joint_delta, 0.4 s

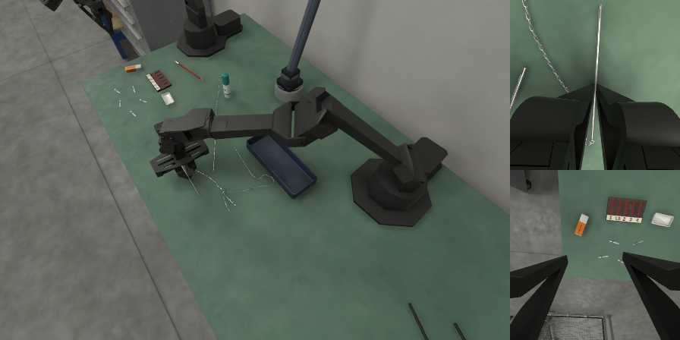R joints 0 -4 99 1 86 -4, 395 -468 1019, -2 1 -100, -7 100 1, 66. L joints 46 52 48 -1 77 -51, 467 56 832, 6 -3 -100, 99 -13 6, 2. Camera 539 483 1488, -31 -41 -86, -76 64 -3

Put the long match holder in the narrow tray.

L500500490500515500498
